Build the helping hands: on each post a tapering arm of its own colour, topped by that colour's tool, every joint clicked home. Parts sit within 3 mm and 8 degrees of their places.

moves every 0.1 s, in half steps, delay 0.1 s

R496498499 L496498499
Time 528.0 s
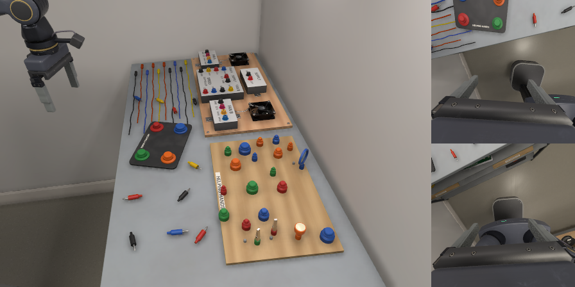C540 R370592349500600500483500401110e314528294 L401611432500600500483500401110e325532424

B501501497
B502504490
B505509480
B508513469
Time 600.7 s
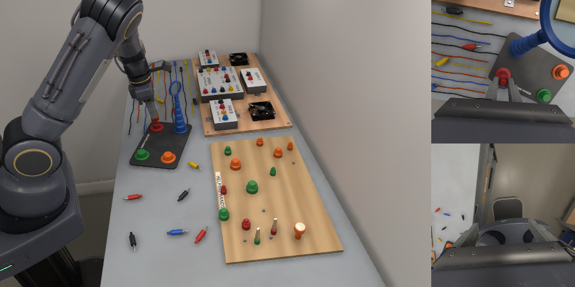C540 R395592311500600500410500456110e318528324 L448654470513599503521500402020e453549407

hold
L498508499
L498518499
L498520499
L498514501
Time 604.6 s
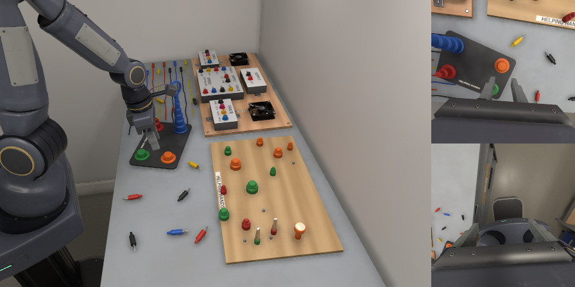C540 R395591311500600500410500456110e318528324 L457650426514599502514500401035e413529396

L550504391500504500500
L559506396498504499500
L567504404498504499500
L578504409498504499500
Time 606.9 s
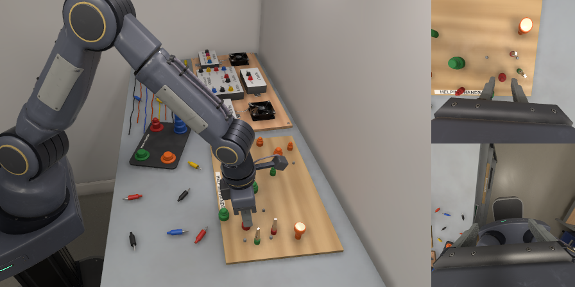C540 R395592311500600500410500456110e318528324 L517657368514599500503500400035e454545386

hold
L496508501
L495520503
L495528503
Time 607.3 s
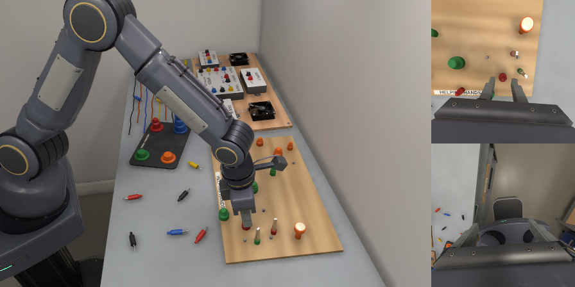C540 R395592311500600500410500456110e318528324 L517659368514599500503500400035e455546386

L498528501
L498518499
hold
hold
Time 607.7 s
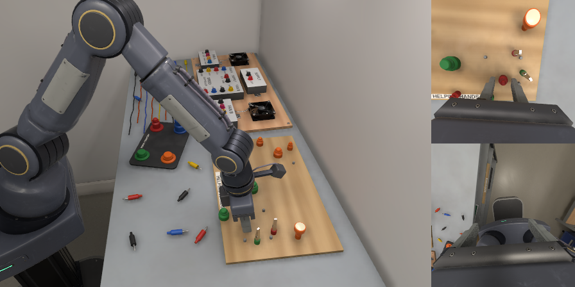C540 R395592311500600500410500456110e318528324 L517663368514599500503500400035e457548385

hold
L498498501500500500465
hold
hold
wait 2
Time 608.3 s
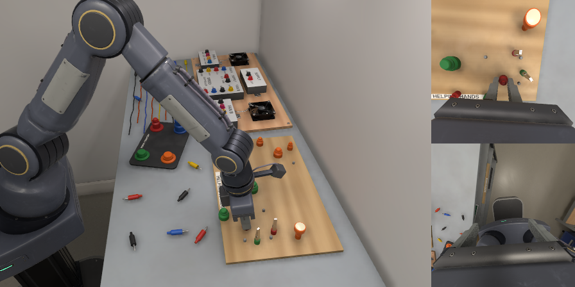C540 R395592311500600500410500456110e318528324 L517663368514599500503500400016e457548385

hold
L495484505
L488460513
L474442534
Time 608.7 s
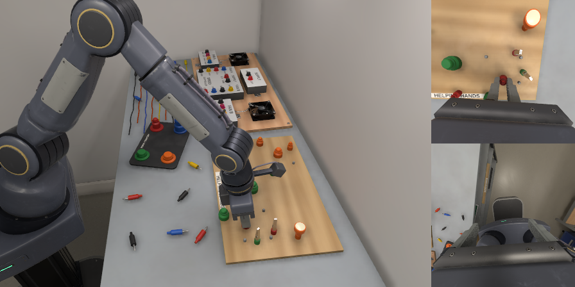C540 R395592311500600500410500456110e318528324 L516662369514599500503500400015e457548385

L456440563
L442446584
L436456592
L433466596
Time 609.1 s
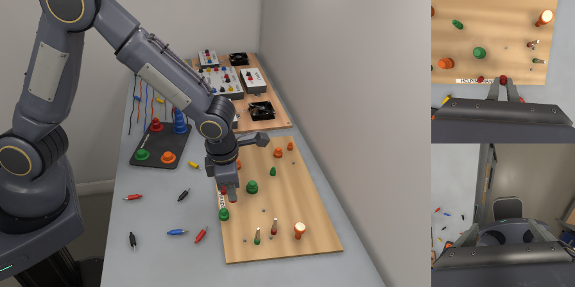C540 R395592311500600500410500456110e318528324 L507650382514599500503500400015e445539391

L432474598
L432478600
L432478600
L432478598
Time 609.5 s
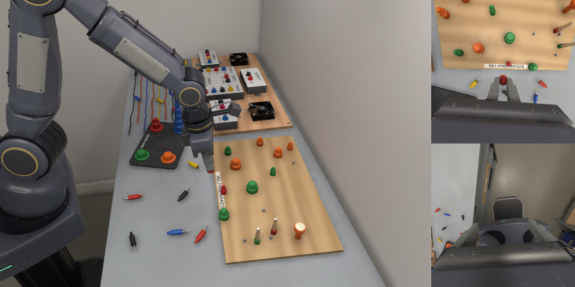C540 R395592311500600500410500456110e318528324 L494645402514599500503500400015e431533395

L432478598
L432478600
L432480598
L430478599
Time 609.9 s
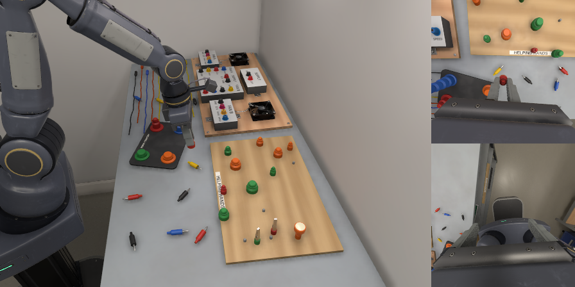C540 R395592311500600500410500456110e318528324 L480641422514599500503500400015e422530394

L432478600
L432478600
L432482598
L432486600
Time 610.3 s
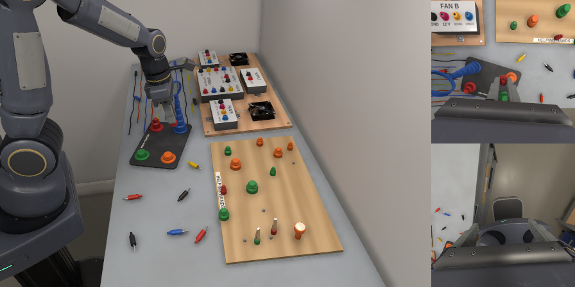C540 R395592311500600500410500456110e318528324 L467637442514599500503500400015e421530393

L432494598
L435512594e572530534
L438536591e579544554
L450556569e569548560
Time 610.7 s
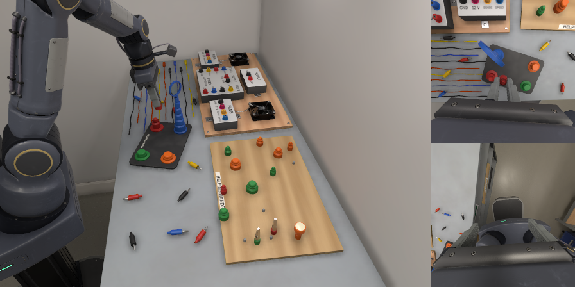C540 R395591311500600500410500456110e318528324 L453637462514599500503500400015e432534397

L471562540
L485550517
L495522503
hold
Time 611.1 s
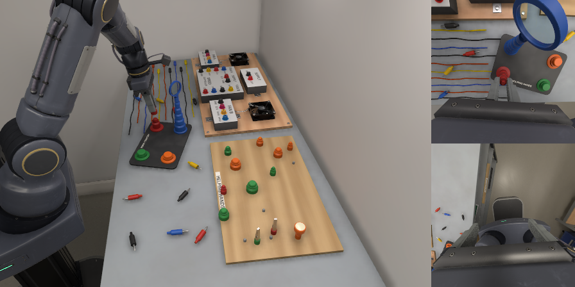C540 R395591312500600500410500456110e318528324 L448649470514599500503500400015e443542408

L499498498
hold
L498506499
L499516498
L499522498
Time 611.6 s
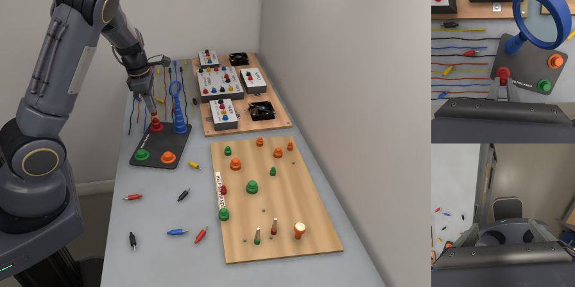C540 R395591311500600500410500456110e318528324 L448649470514599500503500400015e444543408

L499518498
L498512499
L498510499
L498512499
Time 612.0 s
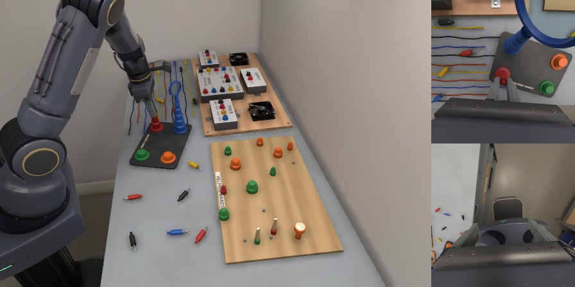C540 R395591311500600500410500456110e318528324 L448653470514599500503500400015e445544410

L498514499
L498516499
L498520499
L500524500
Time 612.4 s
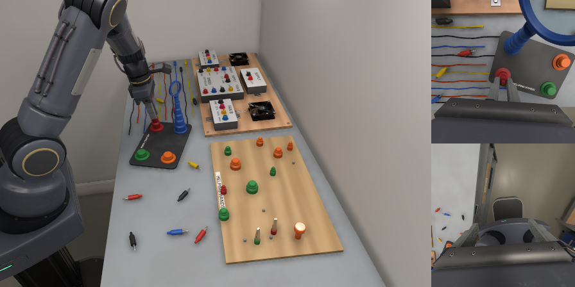C540 R395591311500600500410500456110e318528324 L448655470514599501503500400015e446545411

L498526499
L498522499
L498514499
L498506499
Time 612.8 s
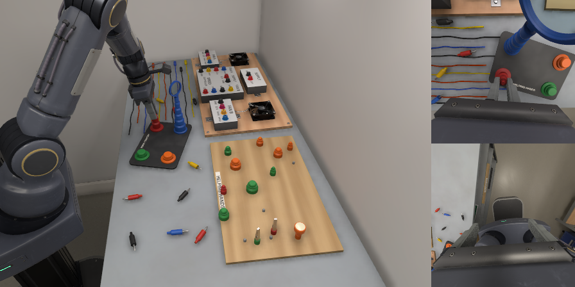C540 R395592311500600500410500456110e318528324 L448655470515599501503500400015e446546411

L498498499
L498494499
L498492499
hold
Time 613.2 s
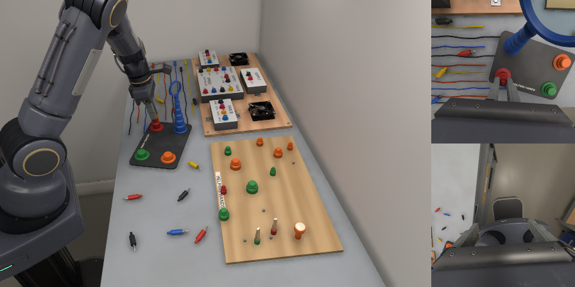C540 R395592312500600500410500456110e318528324 L448655470514599500503500400015e446545411

hold
L498492499501500498517
hold
hold
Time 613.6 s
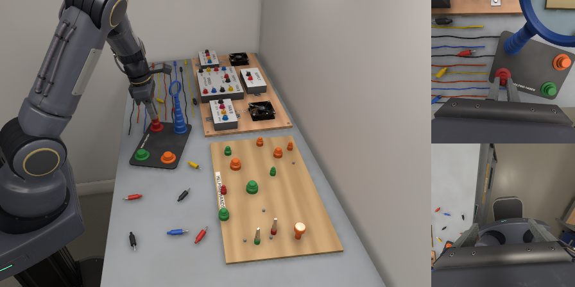C540 R395591312500600500410500456110e318528324 L448655470514599501503500400015e446545411

hold
hold
hold
L500490494
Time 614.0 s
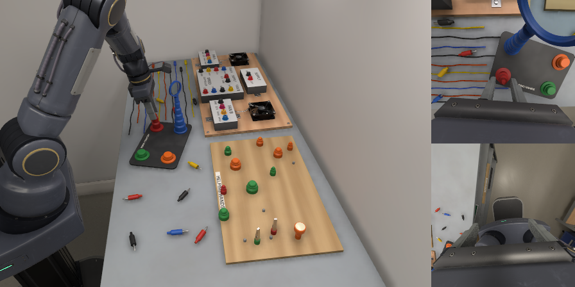C540 R395591311500600500410500456110e318528324 L448654470515599501503500400032e445545410

L500468484
L501454457500498500500
L504458422500496500500
L509472397499494502500
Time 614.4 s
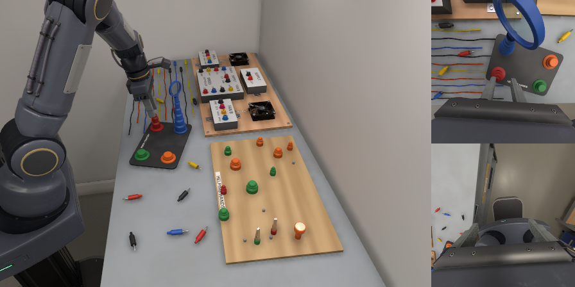C540 R395591312500600500410500456110e318528324 L449648464515599501504500400032e441540406

L512488387499494502500
L514502386498494499500
L516508386498494499500
L524510388
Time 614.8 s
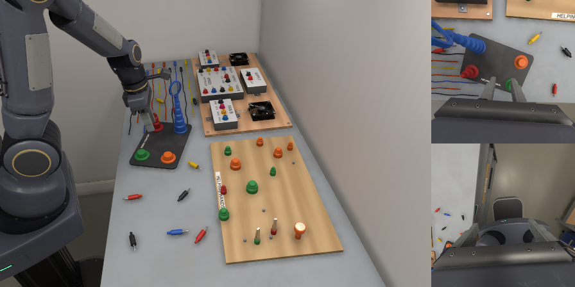C540 R395592311500600500410500456110e318528324 L452646441514599501508500400032e423530393

L537510392500494500500
L551512402500494500500
L566512408498494499500
L580514418498494499500
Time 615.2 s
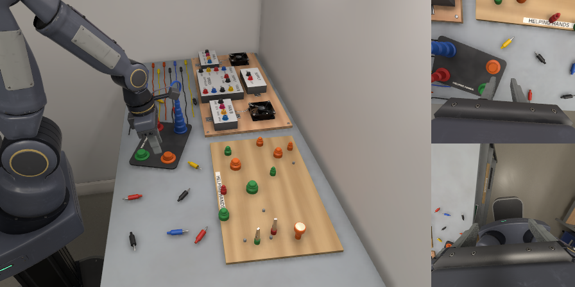C540 R395591311500600500410500456110e318528324 L461648419514599502511501401032e413528391

L589512431498492499500
L597512441498492499500
L601510449498494499500
L606512454500494500500
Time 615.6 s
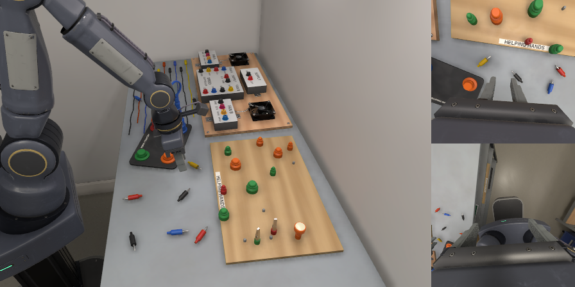C540 R395592311500600500410500456110e318528324 L480651406513599502516500401032e423530394

L603514457500494500500
L591518462499494498500
L568522471499496498500
L542518482
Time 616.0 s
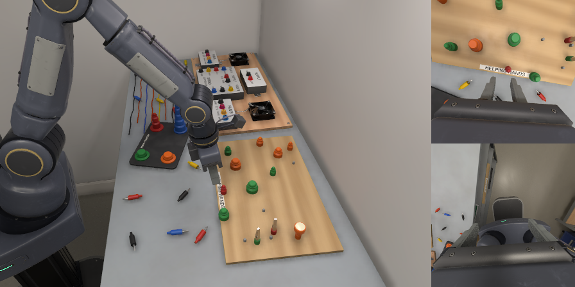C540 R395592311500600500410500456110e318528324 L500655397513599503519500402032e439537397

hold
L502500499
hold
L498498501
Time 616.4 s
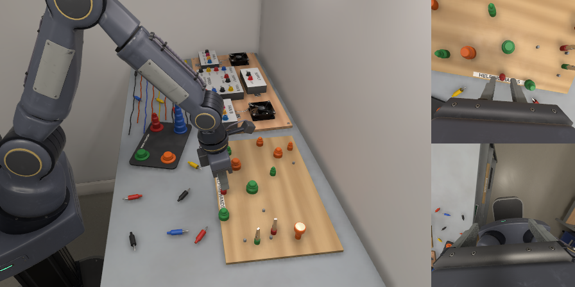C540 R395592311500600500410500456110e318528324 L504657395513599503520500402032e444540396

L497504503500498500500
L497516503
L496526501
L496532501e523514508
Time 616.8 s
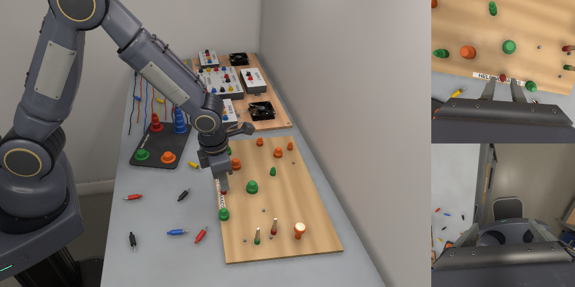C540 R395592311500600500410500456110e318528324 L504659396513599503521500402032e445540396

L498524501
hold
L498500499
hold
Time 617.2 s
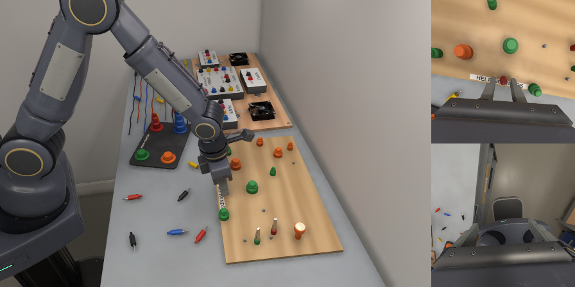C540 R395592311500600500410500456110e318528324 L504663396513599503521500402032e449543397

hold
L498498501500500500468
hold
hold
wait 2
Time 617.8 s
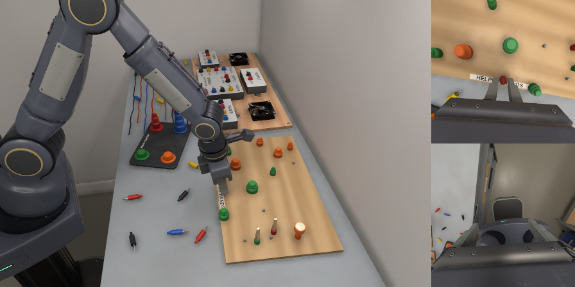C540 R395592311500600500410500456110e318528324 L504663396513599503521500402015e449543397

hold
L493488504
L482470512
L461456529
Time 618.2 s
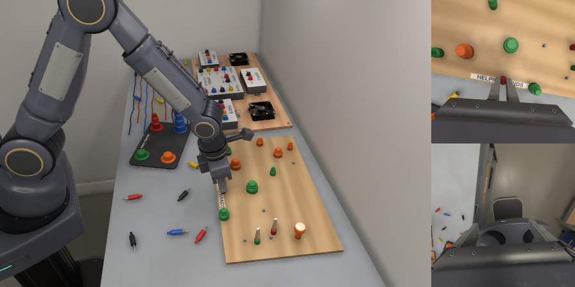C540 R395592311500600500410500456110e318528324 L503662396513599503521500402012e448542397

L437452547
L422456560
L416462566
L413466570
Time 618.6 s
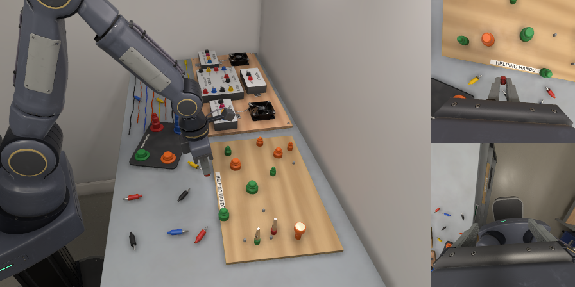C540 R395592311500600500410500456110e318528324 L490653406514599503521500402012e435535397

L417470569
L419470576
L422470581
L427470586
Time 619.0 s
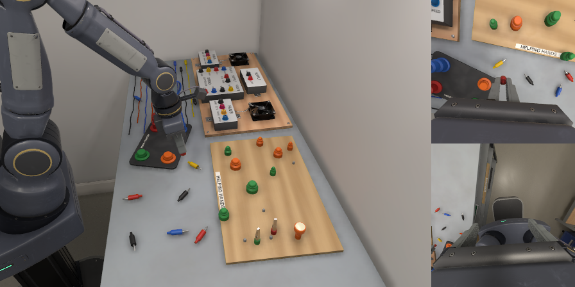C540 R395592311500600500410500456110e318528324 L474647421514599502521500402012e423530393

L433470588
L442470590
L445470595
L450472600
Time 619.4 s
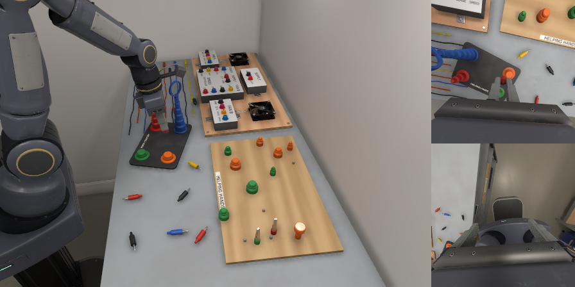C540 R395592311500600500410500456110e318528324 L461641439514599502521499402012e420529391

L456476602
L458486601
L458500603
L465520584
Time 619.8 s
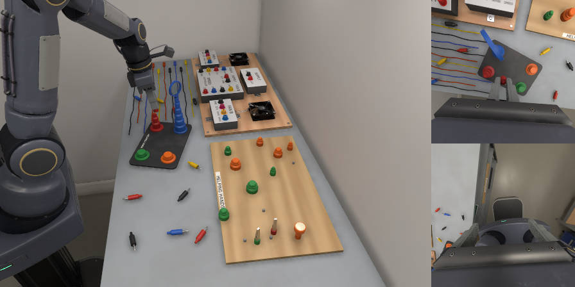C540 R395592311500600500410500456110e318528324 L452637460513599502521499402012e428532396

L478538552e538530550
L487536524
L492518508
L498504499
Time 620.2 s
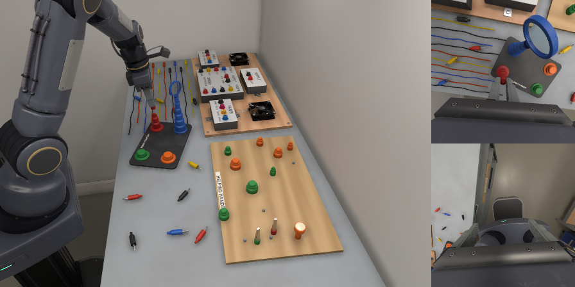C540 R395591312500600500410500456110e318528324 L448643470513599502521500402012e437538406

hold
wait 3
L499498498
hold
hold
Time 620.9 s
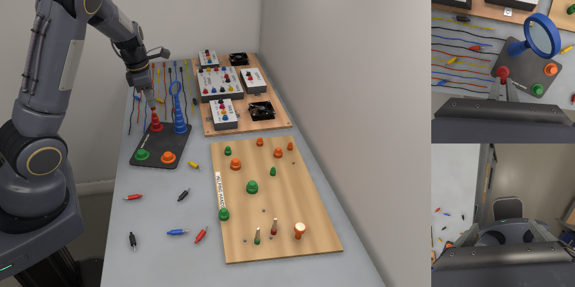C540 R395591311500600500410500456110e318528324 L448644470513599503521500402012e437538406

hold
L498510499
L498520499
L498520499
L498514499
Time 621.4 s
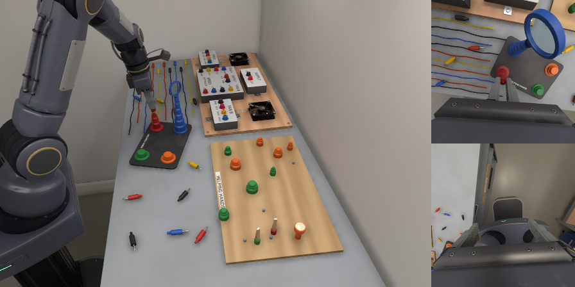C540 R395592311500600500410500456110e318528324 L448646470513599503521500402012e438539407

L498512499
L498512499
L498514499
L498516499
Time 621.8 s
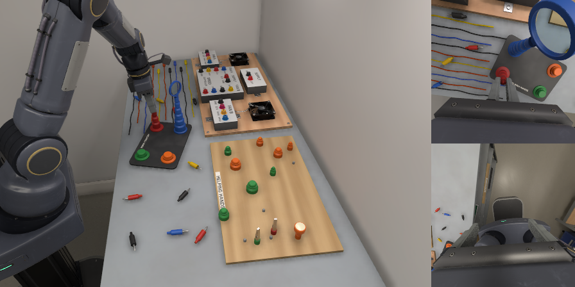C540 R395591311500600500410500456110e318528324 L448649470513599503521500402012e439540408

L498518499
L498524499
L498526499
L499526498
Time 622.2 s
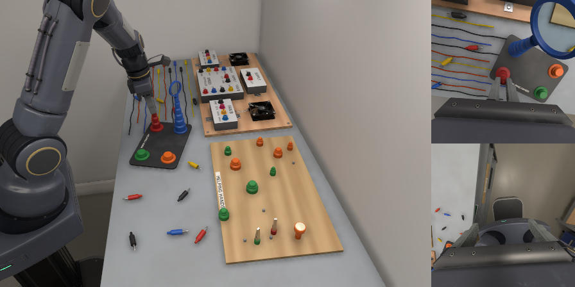C540 R395592311500600500410500456110e318528324 L448650470514599503521500402013e440541409

L499520498
L499512498
L499502498
L499494498
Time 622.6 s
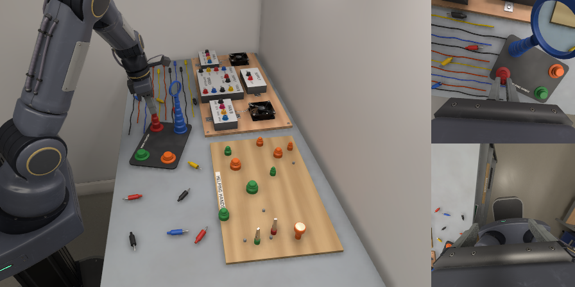C540 R395592311500600500410500456110e318528324 L448650470514599503521500402012e440541409

hold
hold
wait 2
L499492498500500500516
hold
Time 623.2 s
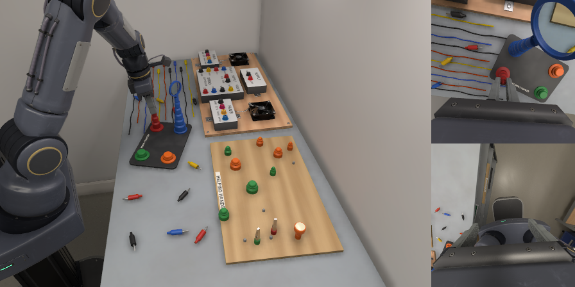C540 R395591312500600500410500456110e318528324 L448650470513599503521500402012e440540409

hold
hold
L498498499
hold
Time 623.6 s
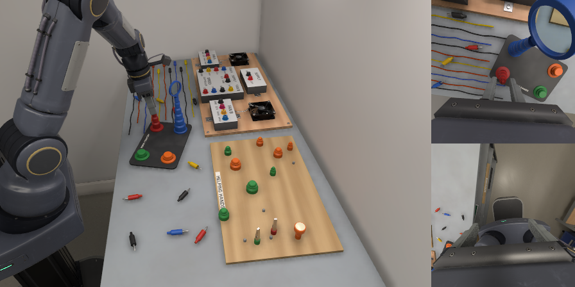C540 R395591311500600500410500456110e318528324 L448649470513599503521501402028e439540408

L500496500
L502476494
L506452485501502498500
L520436458
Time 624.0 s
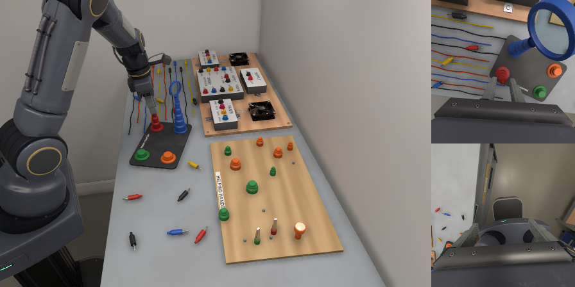C540 R395591312500600500410500456110e318528324 L448647469513599503521500402028e439539407

L533440430500504500500
L545456409
L552476400498504499500
L555494397498504499500
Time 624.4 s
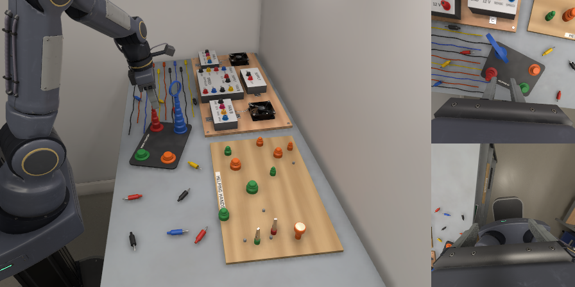C540 R395592311500600500410500456110e318528324 L455636457514599503518501402028e427532395

L554504399500504500500
L555510395500504500500
L557510395498504499500
L558512400498504499500
